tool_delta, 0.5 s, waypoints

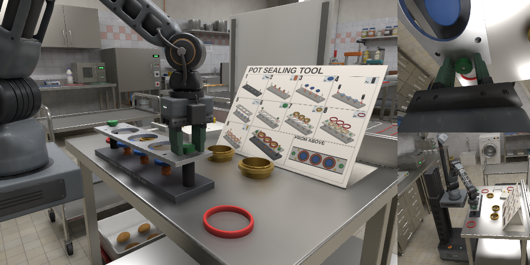R -26 166 544, -1 100 0, 86 1 51, 39. Base. Camera 273, 0 24 97, 100 1 0

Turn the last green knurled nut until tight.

R500500500500499423487 B500500500
